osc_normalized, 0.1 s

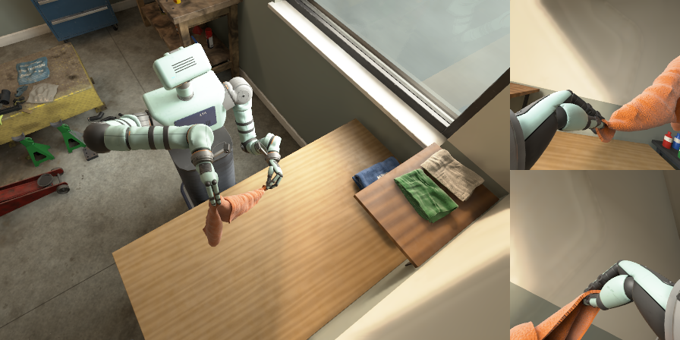R 563 -107 617, 69 -15 -71, 67 -24 70, 0, tips 12 30 106, 19 40 105, 4 41 106. L 495 123 355, 45 -83 -34, -88 -34 -34, 0, tips 14 -40 104, 18 -46 107, 3 -37 104. Base. Camera 864 -174 1342, -41 26 -88, 49 87 3

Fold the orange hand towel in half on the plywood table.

[-0.010, 0.006, 0.041, -0.020, -0.012, -0.050, 1.00, 0.000, 0.000, 0.000, 0.000, 0.000, 0.000, 0.000, 0.000, 0.000, 0.003, -0.051, -0.012, -0.073, 0.039, 0.050, 1.00, 0.000, 0.000, 0.000, 0.000, 0.000, 0.000, 0.000, 0.000, 0.000, 0.000, 0.000, 0.000]
